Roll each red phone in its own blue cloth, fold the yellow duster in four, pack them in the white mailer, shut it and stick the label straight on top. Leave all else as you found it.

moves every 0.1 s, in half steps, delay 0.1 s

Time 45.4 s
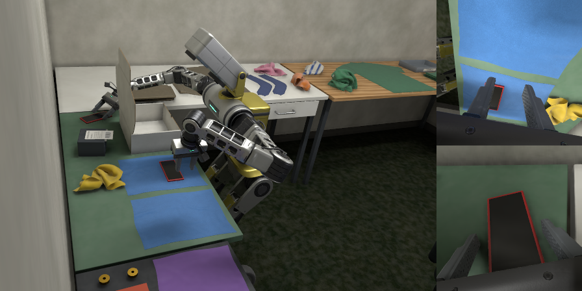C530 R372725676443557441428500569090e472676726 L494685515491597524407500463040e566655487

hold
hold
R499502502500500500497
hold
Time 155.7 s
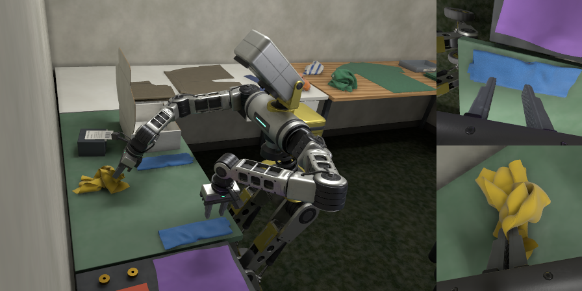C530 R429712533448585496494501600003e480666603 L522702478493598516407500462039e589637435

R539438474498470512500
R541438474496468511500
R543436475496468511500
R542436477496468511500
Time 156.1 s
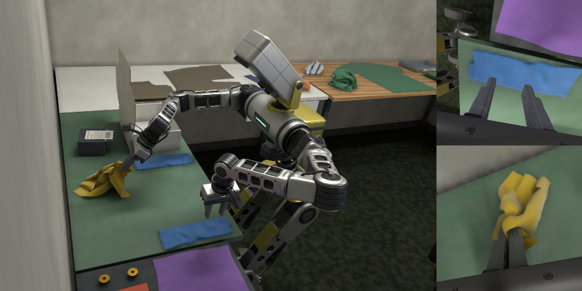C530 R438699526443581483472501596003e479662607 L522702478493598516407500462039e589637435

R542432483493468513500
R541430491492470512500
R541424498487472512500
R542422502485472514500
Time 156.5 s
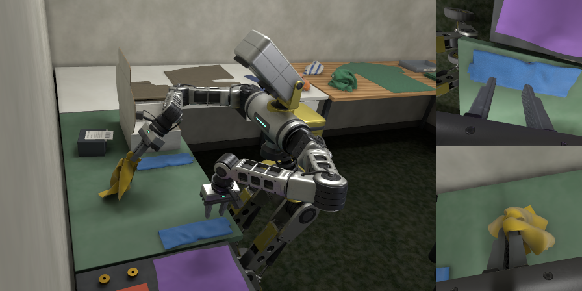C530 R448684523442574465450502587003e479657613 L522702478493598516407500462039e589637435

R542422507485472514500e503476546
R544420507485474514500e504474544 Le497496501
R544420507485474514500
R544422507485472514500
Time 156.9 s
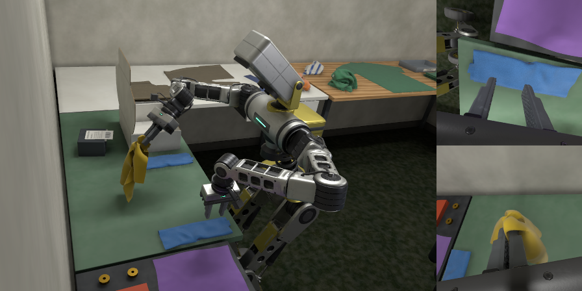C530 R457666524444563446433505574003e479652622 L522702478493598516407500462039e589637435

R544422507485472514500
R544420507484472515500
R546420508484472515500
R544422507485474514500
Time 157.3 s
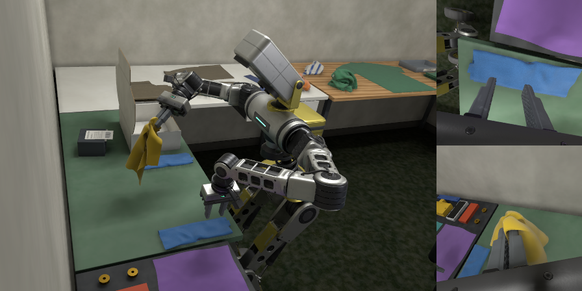C530 R467649526451549428419504558003e481649630 L522702478493598516407500462039e589637435

R540430508487476512500
R534440506490480511500e508482520
R524458504491486507500
R516474502494490504500
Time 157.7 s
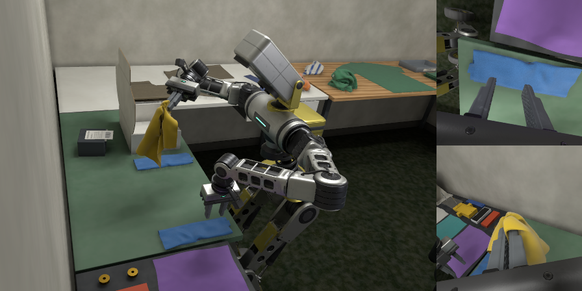C530 R476633527460537416410501543003e483646636 L522702478493598516407500462039e589637435

R506488502
R502496501
hold
hold
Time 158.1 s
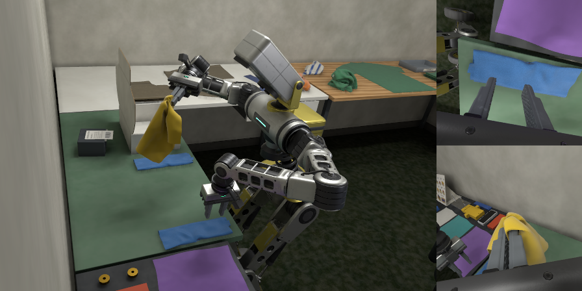C530 R478630528463534413408500539003e483645637 L522702478493598516407500462039e589637435

hold
hold
hold
hold
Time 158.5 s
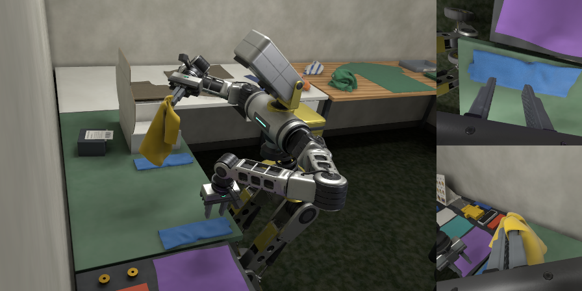C530 R478630528463534414408500539003e483645637 L522702478493598516407500462039e589637435

hold
hold
hold
hold
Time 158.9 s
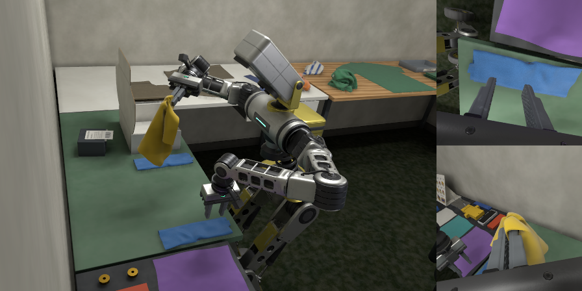C530 R478630528463534414408500539003e483645637 L522702478493598516407500462039e589637435

hold
hold
hold
hold
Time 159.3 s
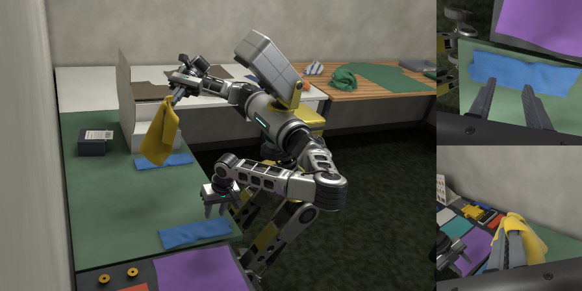C530 R478630528463534414408500539003e483645637 L522702478493598516407500462039e589637435

hold
hold
hold
hold
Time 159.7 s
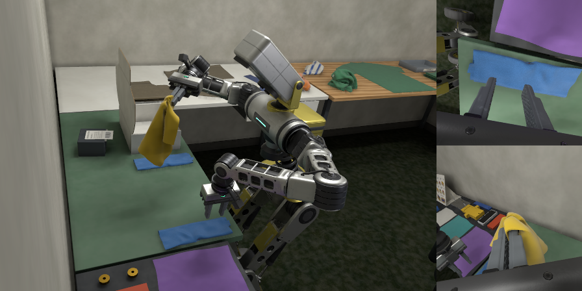C530 R478630528463534414408500539003e483645637 L522702478493598516407500462039e589637435

hold
hold
hold
hold
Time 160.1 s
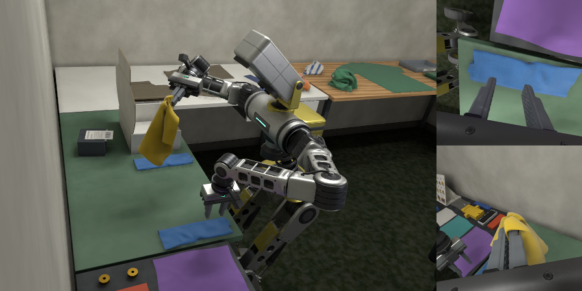C530 R478630528463534414408500539003e483645637 L522702478493598516407500462039e589637435

hold
hold
hold
hold
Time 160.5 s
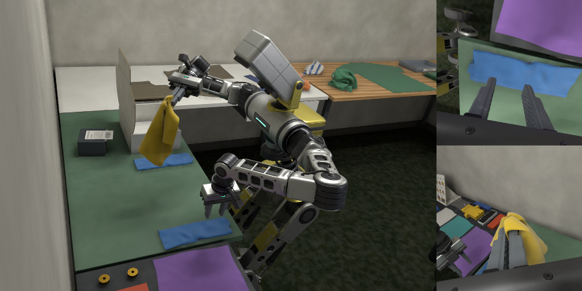C530 R478630528463534414408500539003e483645637 L522702478493598516407500462039e589637435

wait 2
L497498501502500501500
R498498499500502500500 L492496504508500503503
R498498499500506500500 L485492507513498507500
R500498500500508500500 L479490512518498509500
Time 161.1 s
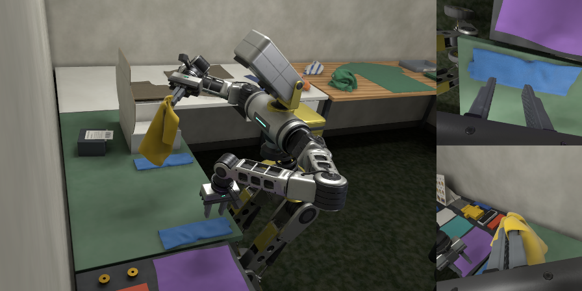C530 R478630528463534414408500539003e483645637 L522702478493598518407500462039e589637435

R499498502500510500500 L473486516524498511500
R497498501500510500500 L469484516528498512500
R498498499500510500500 L467482516529498515500
R500498500501512498500 L469482516531498515500
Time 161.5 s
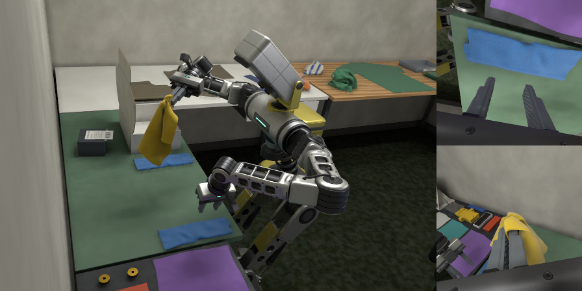C530 R477629528457534417411500546003e483644635 L516698482485593535408499461042e590639435

R500498500503512499500 L466482518531498515503
R498498499502512501500 L466480518529498515500e498508499
R497498501500512500500 L466480518529498515500e498506499
R499496502500512500500 L467480516529496515500
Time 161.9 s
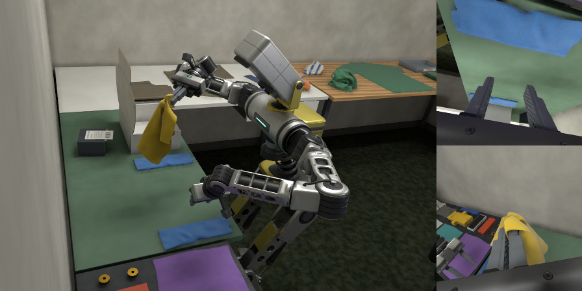C530 R477629528450535421416500554003e482641632 L508694485475580554409499459045e591642434

R498496499500512500500 L469480516531496515500
R498498499501512498500 L469478515531498515500
R497498501503512499500 L467478514529498515503
R499498502502512501500 L467478516529498513500
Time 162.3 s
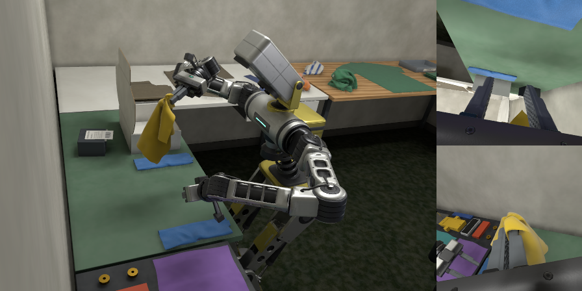C530 R477628528443536426421501561003e481639628 L501690489465563570410498457045e590646434

R499498502500512500500 L467478514529498513500
R499498502500512500500 L467478514531498515500
R498498499501512498500 L467478514531496515500
R498498499501512498500 L470478513529496515500
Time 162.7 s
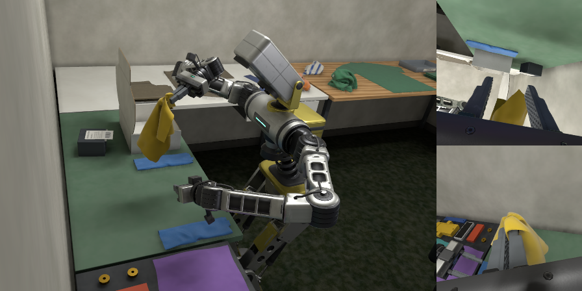C530 R477628528437536432427500568003e481636625 L494685492459542581411499455048e587651434

R497498501502510501500 L473480510525498513500
R499498502502508501500 L478484507520498509503
R500498500500506500500 L485490505514498507500
L490492503509498505500
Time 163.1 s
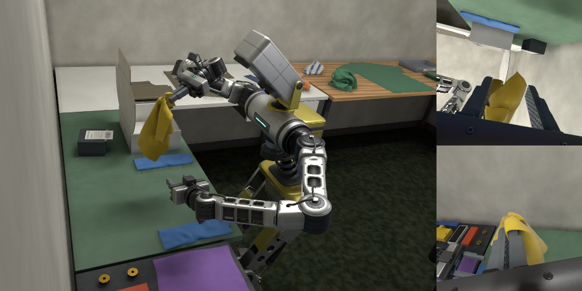C530 R476627528432537437432500573003e481634621 L488681494454522586412500453051e583657435

L495496502506500502500
hold
hold
hold
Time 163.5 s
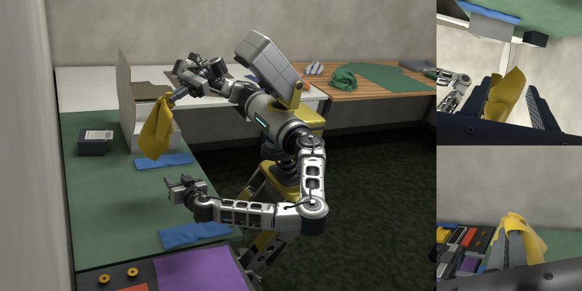C530 R476627528431537438433500574003e481634621 L487680495454517587412500453051e582658435

hold
hold
hold
hold
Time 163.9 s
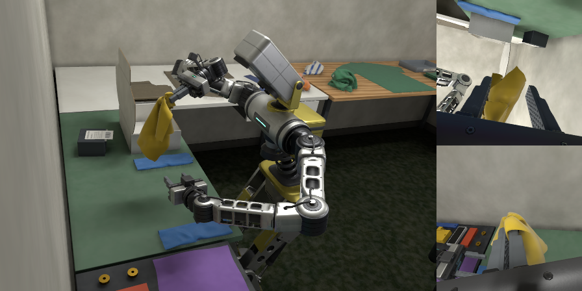C530 R476627528431537438433500574003e481634621 L487680495454517587412500453051e583658435

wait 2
R500500500500498500500
R498498499500492500500 L500502500502500501500
R497496501500484500500 L500502500506502502500
R496494501500478500500 L497502501508504503500
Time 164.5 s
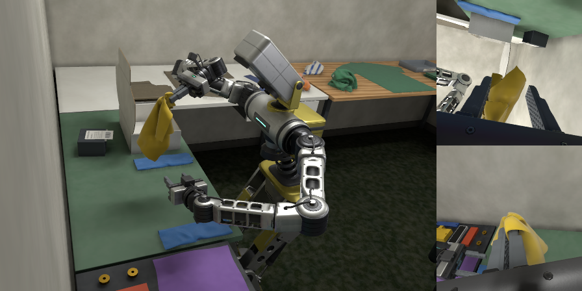C530 R476627528433537436431500572003e481634622 L487680495454517587412500453051e583658435

R494494500503472499500 L497502501509504503500
R494494498503468499500 L497502501511504506500
R496494499500466500500 L499502502511504506500
R496494501500464500500e508518537 L497504501511504504500
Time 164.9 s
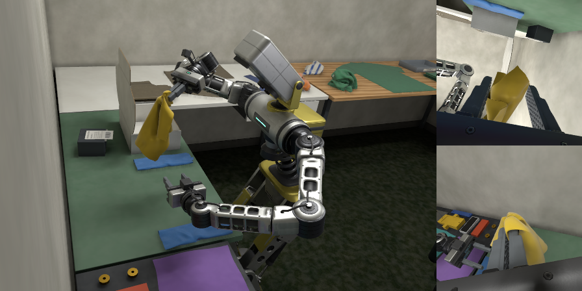C530 R475626528447539424418499557003e482639629 L487680495456509589410501456051e581662436

R495492502500464500500 L497504501511504504500
R495492502500466500500 L497504501511504504500
R496494501500466500500 L499504502511506506500
R496492501500464500500 L498502499511506506500
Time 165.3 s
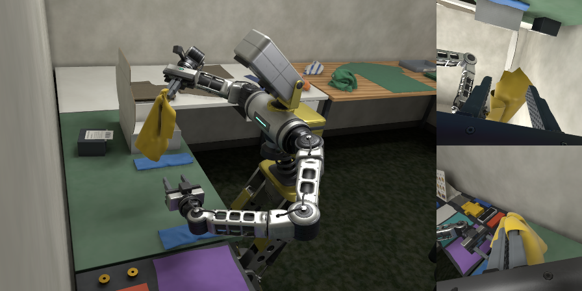C530 R474624528469539413406500534003e483643636 L486681495458500591409501458051e579665437

R495492502502464501500 L497502501511504504500
R494494504502466501500 L497504501509504503500
R497492503500466500500 L500504500511504504500e490508505
R497492503500466500500 L500504500511504504500
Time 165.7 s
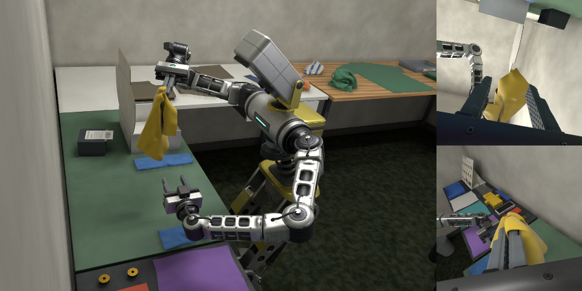C530 R473623529493540408400500508003e482647635 L486682495462492592407501462051e576669439

R496494505502466501500 L498502499511504506500
R496494505502466501500 L497502501511504506500
R496492505500466500500 L497504501511506504500
R495494507500464500500 L498504499511506504500
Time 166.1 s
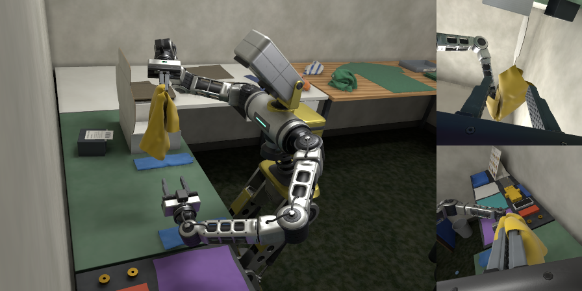C530 R472621530516540410402500482003e481649629 L486682495465482592406500465051e573671440

R495494507502464501500 L498502499511504504500
R495492507502466501500 L497502501509504503500
R498492506500470500500 L500504500509504503500
R498494506500476500500 L500502500508504503500
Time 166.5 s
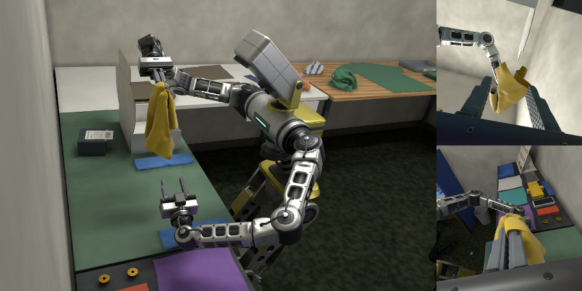C530 R471620532540540418410500457003e479647620 L485683495470474592405501469051e570675442

R498496506500484500500 L500502500506502502500
R499498504500490500500
R499500502500494500500 L500500500502500501500
R500500500
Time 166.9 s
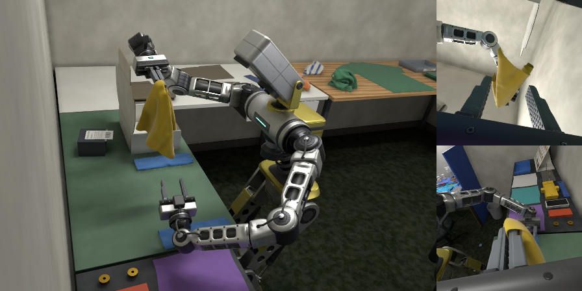C530 R471619533551540424417500445003e479645614 L485684495472470591405500470051e569677444

hold
hold
hold
hold
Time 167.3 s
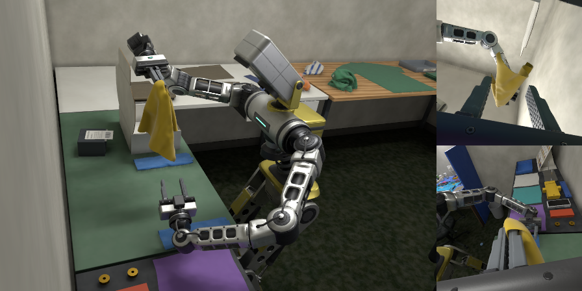C530 R471619533551540424417500444003e479645614 L485683495472469591405500470051e569677444

hold
hold
hold
hold
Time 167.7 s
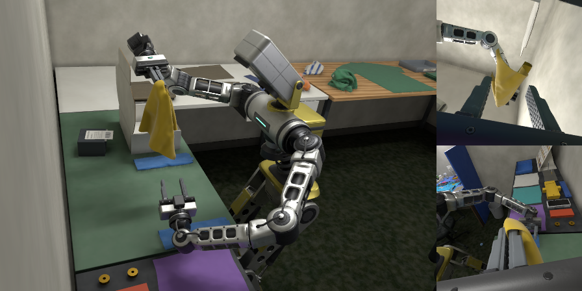C530 R471619533551540424417500444003e479645614 L485683495472469591405500470051e569677444

hold
hold
hold
hold
